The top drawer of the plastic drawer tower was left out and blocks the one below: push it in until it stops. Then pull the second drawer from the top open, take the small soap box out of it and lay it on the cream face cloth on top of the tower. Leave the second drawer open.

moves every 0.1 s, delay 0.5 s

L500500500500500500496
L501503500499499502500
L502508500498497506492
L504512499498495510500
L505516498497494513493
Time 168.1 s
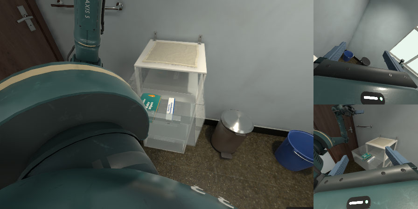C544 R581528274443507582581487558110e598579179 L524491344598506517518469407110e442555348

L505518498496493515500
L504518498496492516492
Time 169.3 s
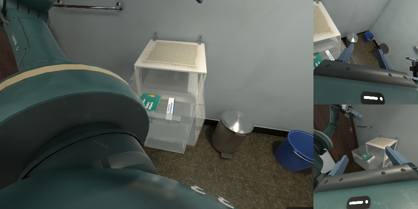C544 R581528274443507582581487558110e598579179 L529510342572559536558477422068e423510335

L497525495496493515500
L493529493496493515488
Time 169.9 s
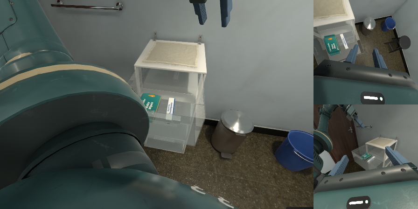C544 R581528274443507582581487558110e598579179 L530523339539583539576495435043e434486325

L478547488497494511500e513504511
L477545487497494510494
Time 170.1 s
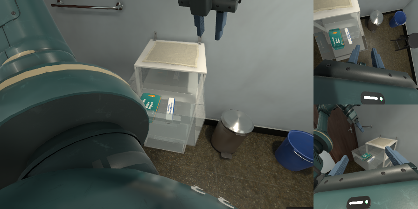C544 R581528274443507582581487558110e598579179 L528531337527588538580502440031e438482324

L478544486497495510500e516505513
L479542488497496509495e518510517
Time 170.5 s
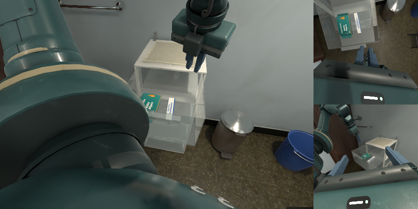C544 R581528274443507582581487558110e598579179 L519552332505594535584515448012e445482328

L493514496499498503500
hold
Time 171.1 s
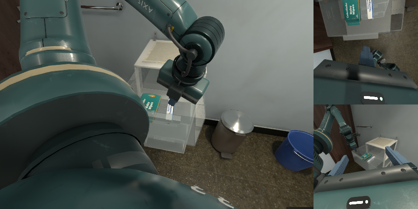C544 R581528274443507582581487558110e598579179 L508573326487594530584527454000e455485334

R500507500e500507500 L500507500e501507500
R500514500e501514500 L500514500e500514500
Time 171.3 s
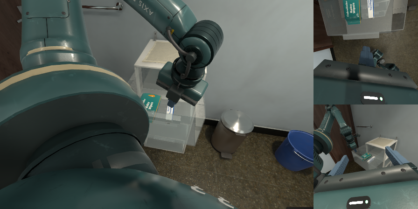C544 R581528274443507582581487558110e598579179 L508573326487594530584527454000e455485334

R500519500e500519500 L500519500e501519500
R500523500e498522499 L500523500e503519501
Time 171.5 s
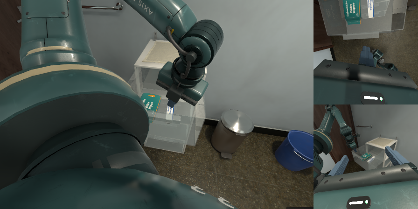C544 R581528274443507582581487558110e598579179 L508573326487594530584527454000e455485334

R500523500e499521499 L500523500e503519501
R500520500e500519500 L500520501e501519500
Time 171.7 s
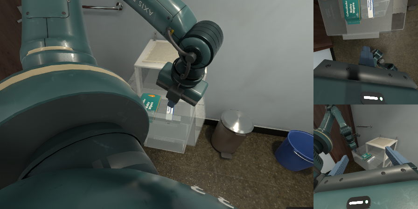C544 R581528274443507582581487558110e598579179 L508574326487594530584527454000e455485334

R500518500e500518500 L500518500e500519500
R500518500e501518500 L500518500e500519500
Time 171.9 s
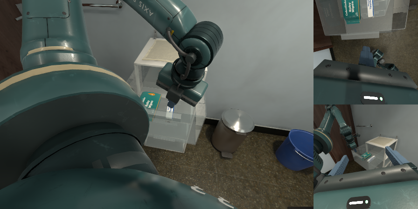C544 R581529274443507582581487558110e598579179 L508574326487594530584527454000e455485334

R500518500e501519500 L500518500e500519500
R500519500e500519500 L500519500e500519500
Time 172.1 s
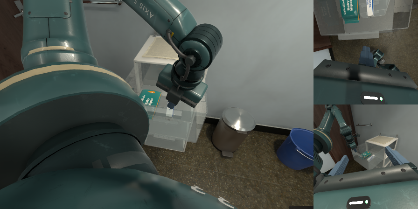C544 R581530274443507582581487558110e597580179 L508575326487594530584527454000e456485334

R500519500e500519500 L500519500e501519500
R500518500e500519500 L500518500e500519500
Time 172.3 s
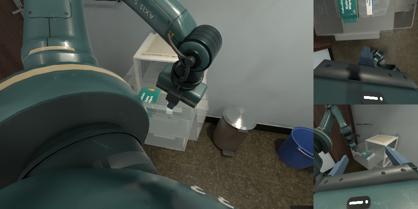C544 R581530274443507582581487558110e597580179 L508575326487594530585527454000e456485335

R500519500e500519500 L500518500e500519500
R500518500e501518500 L500518500e500518499
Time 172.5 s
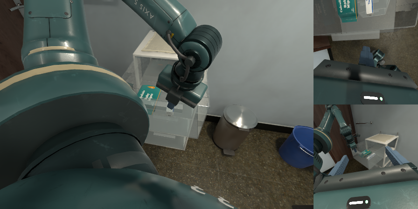C544 R581530274443507582581487558110e597580178 L508575326487594530584527454000e456485334

R500518500e501519500 L500519500e500519499
R500516500e502518502 L500516500e498520499
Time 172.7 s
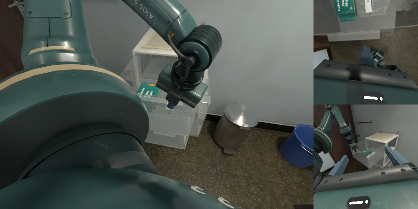C544 R581530274443507582581487558110e597580178 L508575326487594530584527454000e456485335

R500511500e503514503 L500510500e496517499
L500504500e498509499
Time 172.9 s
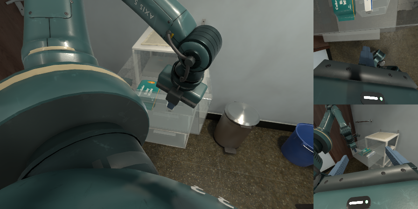C544 R581530274443507582581487558110e597580179 L508575326487594530584527454000e456485335

R500501500 L500501500
hold
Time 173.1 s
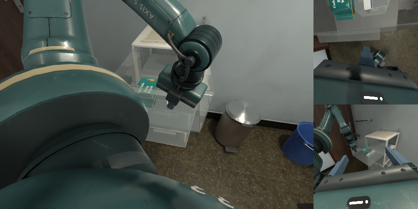C544 R581530274443507582581487558110e597580179 L508575326487594530584527454000e456485334

hold
hold
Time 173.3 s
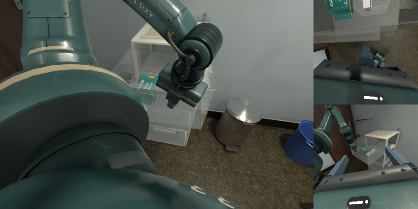C544 R581528274442507582581487558110e598579179 L508573326487594530584527454000e455485334

L502500507
L504499515
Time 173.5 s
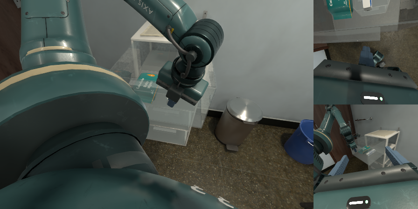C544 R581528274443507582581487558110e598579179 L508573326487594530584527454000e455485334

L505499518
L505498520
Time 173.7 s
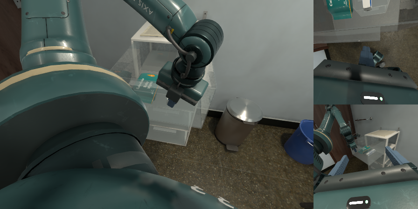C544 R581528274443507582581487558110e598579179 L508573326487594530584527454000e455485334

L506499527
L508499533
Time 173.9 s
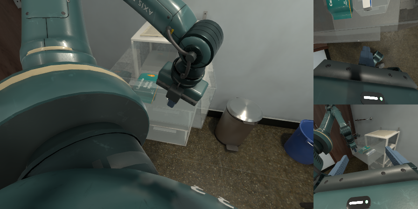C544 R581528274443507582581487558110e598579179 L508573327487594530584527454000e454485334

L508499537
L509500539
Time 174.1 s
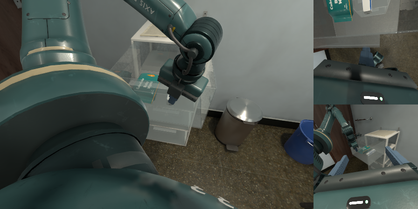C544 R581528274443507582581487558110e598579179 L509573331487595530585527454000e453487335

L509500540
L509500541
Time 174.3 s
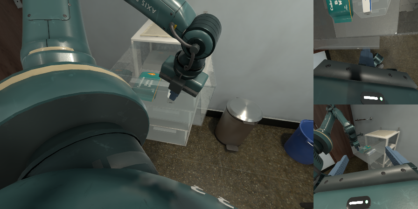C544 R581528274443507582581487558110e598579179 L511573336487595530585526454000e452488336

L509500540
L509500540
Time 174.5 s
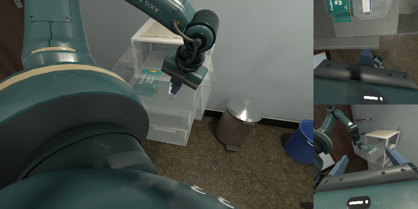C544 R581528274443507582581487558110e598579179 L513573345487595530585527454000e452490338

L509500540
L509500540
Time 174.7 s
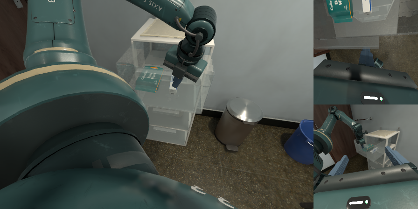C544 R581528274443507582581487558110e598579179 L515573354487595530585527454000e453492339

L509500540
L509500540
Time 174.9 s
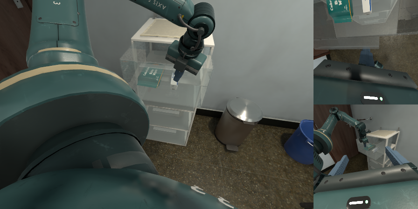C544 R581528274443507582581487558110e598579179 L516573363487595530585527454000e454493341

L509500539
L508500537
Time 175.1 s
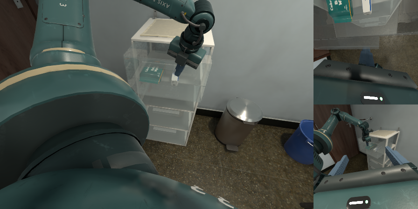C544 R581528274443507582581487558110e598579179 L518573372486595530584527454000e457494342

L507500530
L505500522
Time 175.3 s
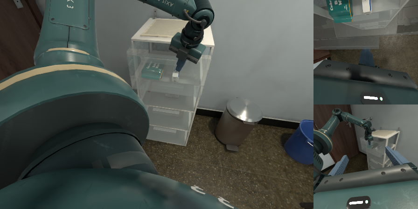C544 R581528274443507582581487558110e598579179 L520573381487595530585527454000e460496343

L504500517
L503500514
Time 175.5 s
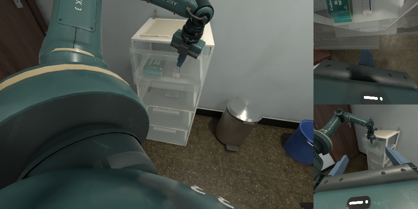C544 R581528274443507582581487558110e598579179 L522573389486595530585527454000e464497345

L503500513
L503500512
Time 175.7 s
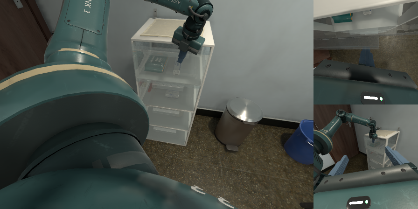C544 R581528274443507582581487558110e598579179 L524573396487595530585527454000e468499346

hold
L501500503
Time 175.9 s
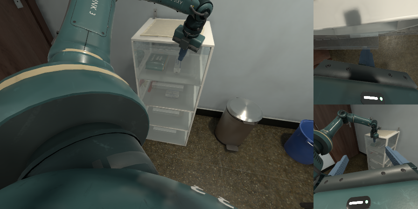C544 R581528274443507582581487558110e598579179 L525573400487595530585527454000e470500346

hold
hold
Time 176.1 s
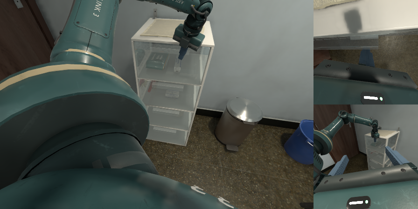C544 R581528274443507582581487558110e598579179 L525573403487594530585527454000e472501347

L501500504
L501500506
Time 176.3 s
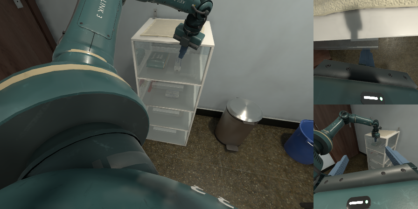C544 R581528274443507582581487558110e598579179 L525573404486595530585527454000e473502347

L502500506501501500500
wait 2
L500504500502498495510
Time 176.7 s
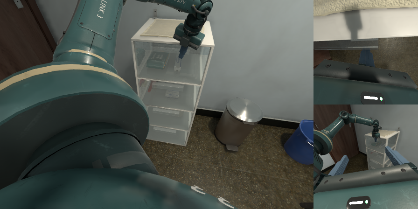C544 R581528274443507582581487558110e598579179 L525573404486595529585527454000e473502347

L498508493502497491517
L495513485500495488500e466506502
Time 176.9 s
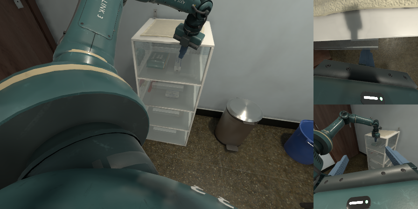C544 R581528274443507582581487558110e598579180 L525573405486595529584527453000e474502347

L495514479500494485516
L497515481500494483500
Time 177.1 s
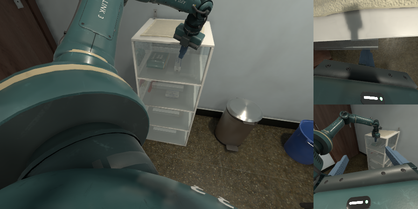C544 R581528274443507582581487558110e598579179 L526573404486595529584527453000e474502347

L498517486499494483503
L499518492499494483500
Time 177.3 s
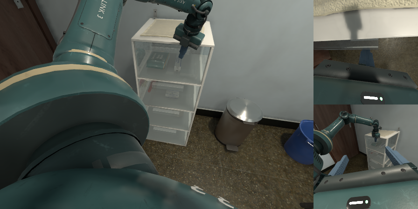C544 R581528274443507582581487558110e598579179 L525573404490595530586523455004e469502347

L501518496499494483504
L501517499499493484500
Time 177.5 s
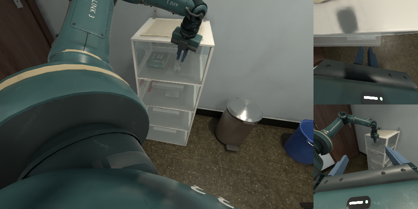C544 R581528274442507582581487558110e598579179 L524576400498596529590514459022e460504348

L500517500500493484503
L500517500500494483500
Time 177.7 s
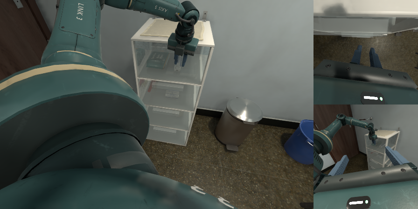C544 R581528274442507582581487558110e598579179 L524580396510595530593502463028e452507348

L500517500500494483504
L501517500499494484500
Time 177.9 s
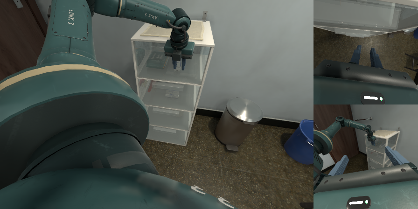C544 R581528274442507582581487558110e598579179 L524584395521593530594490467031e446512348

L502517499499494484503
L501517500500493483500
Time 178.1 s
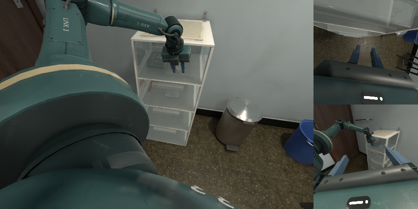C544 R581528274442507582581487558110e598579179 L524587395530590530594478473035e440518348

L500517500500493483503
L499516500500493484500
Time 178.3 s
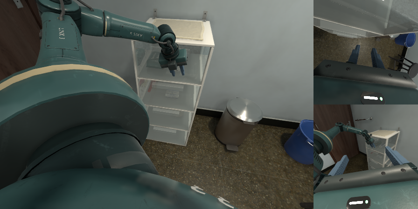C544 R581528274442507582581487558110e598579179 L524591395541586532591465477038e434528346

L500516501500493484504
L500516501499494483500
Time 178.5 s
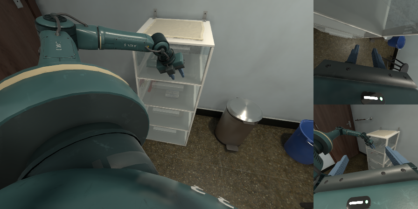C544 R581528274442507582581487558110e598579179 L524595395549580533587454481042e428542344

L499515501499494483503
L498515501500493484500
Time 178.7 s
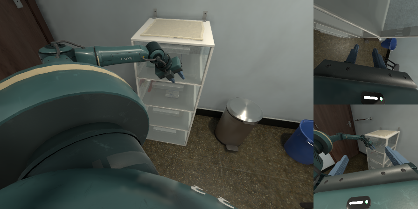C544 R581528274443507582581487558110e598579179 L524598395558573536581443486045e425556339

L498516500500493484504
L499516500499494483500
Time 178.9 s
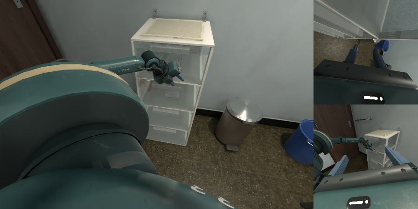C544 R581528274443507582581487558110e598579179 L524602395564566539574434490048e423565334

L499515501499494483503e499512488
L499514501500494483500e498501498
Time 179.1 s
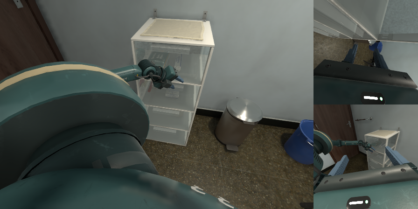C544 R581528274443507582581487558110e598579179 L524605395571557542565424494052e422571329

L498515501500493484504e498485512
L496516502500492484500e501481518
